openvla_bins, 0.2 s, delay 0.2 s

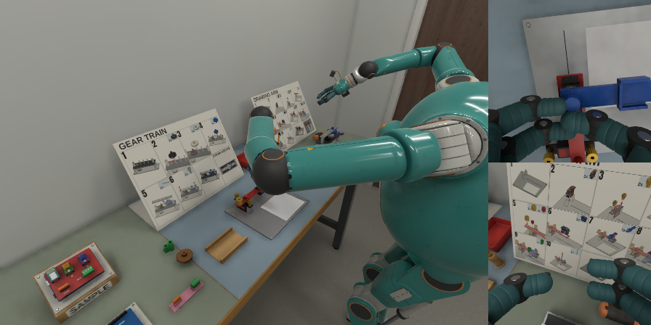R 346 -286 1166, -72 42 56, 33 -50 80, 30, tips 0 -24 129, 12 23 131, -12 23 131. L 59 65 882, 3 86 51, 64 37 -67, 0, tips 0 1 126, 12 -11 130, -12 -1 129. Base. Camera 589, -2 -86 -51

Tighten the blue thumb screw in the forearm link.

128 128 128 128 128 128 60 128 128 128 128 128 128 128 128 128 128 128 128 128 128 128 29 128 141 131 128 120 131 128 115 131 128 128 128
